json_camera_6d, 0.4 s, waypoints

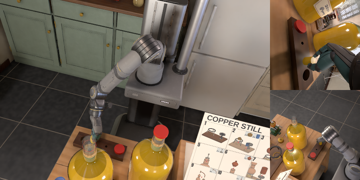R -194 222 1036, -40 72 57, 31 69 -65, 13, tips 13 20 104, 13 55 105, 5 37 58. Base. Camera 970, 11 -71 -70
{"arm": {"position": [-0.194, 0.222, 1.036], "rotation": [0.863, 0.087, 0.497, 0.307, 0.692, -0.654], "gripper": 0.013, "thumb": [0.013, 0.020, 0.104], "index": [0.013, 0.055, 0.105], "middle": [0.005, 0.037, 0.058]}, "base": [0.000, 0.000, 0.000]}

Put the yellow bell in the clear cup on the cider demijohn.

{"arm": {"position": [-0.184, 0.172, 0.973], "rotation": [0.855, 0.070, 0.514, 0.332, 0.688, -0.645], "gripper": 0.000, "thumb": [0.014, 0.031, 0.101], "index": [0.014, 0.045, 0.102], "middle": [0.005, 0.037, 0.054]}, "base": [0.000, 0.000, 0.000]}
